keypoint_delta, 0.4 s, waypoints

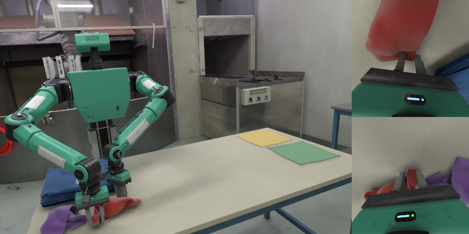R -338 558 761, -1 100 1, -93 0 -37, 32. L -279 569 923, 7 100 -5, -82 8 57, 27. Base. Camera 1383, -2 23 97, 100 7 0

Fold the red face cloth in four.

R500503500494500497505500502 L500503500505499498495501505 B500500500
